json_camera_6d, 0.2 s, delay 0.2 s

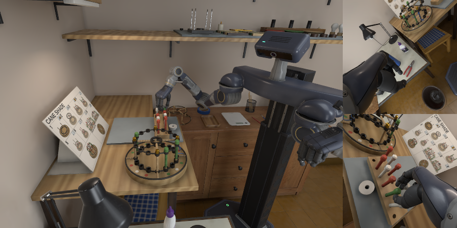R -45 -34 1231, -3 90 44, -68 30 -66, 21, tips 15 28 124, 23 65 125, 7 64 125, -10 40 66, -22 39 59. L 435 155 638, -3 89 45, 100 6 -4, 7, tips 15 -31 125, 15 -62 125, 6 -44 74, -10 -41 66, -21 -39 59. Base. Camera 639, 3 -90 -44
{"right": {"position": [-0.045, -0.034, 1.231], "rotation": [0.728, 0.322, -0.605, -0.685, 0.304, -0.662], "gripper": 0.021, "thumb": [0.015, 0.028, 0.124], "index": [0.023, 0.065, 0.125], "middle": [0.007, 0.064, 0.125], "ring": [-0.010, 0.040, 0.066], "little": [-0.022, 0.039, 0.059]}, "left": {"position": [0.435, 0.155, 0.638], "rotation": [0.065, -0.443, 0.894, 0.997, 0.057, -0.044], "gripper": 0.007, "thumb": [0.015, -0.031, 0.125], "index": [0.015, -0.062, 0.125], "middle": [0.006, -0.044, 0.074], "ring": [-0.010, -0.041, 0.066], "little": [-0.021, -0.039, 0.059]}, "base": [0.000, 0.000, 0.000]}

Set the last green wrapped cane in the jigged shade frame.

{"right": {"position": [-0.045, -0.033, 1.232], "rotation": [0.728, 0.321, -0.606, -0.685, 0.304, -0.662], "gripper": 0.011, "thumb": [0.015, 0.032, 0.124], "index": [0.023, 0.060, 0.125], "middle": [0.007, 0.058, 0.125], "ring": [-0.010, 0.040, 0.065], "little": [-0.021, 0.039, 0.059]}, "left": {"position": [0.435, 0.155, 0.638], "rotation": [0.065, -0.444, 0.894, 0.997, 0.057, -0.044], "gripper": 0.007, "thumb": [0.015, -0.032, 0.125], "index": [0.015, -0.063, 0.125], "middle": [0.006, -0.044, 0.075], "ring": [-0.010, -0.041, 0.066], "little": [-0.021, -0.039, 0.059]}, "base": [0.000, 0.000, 0.000]}
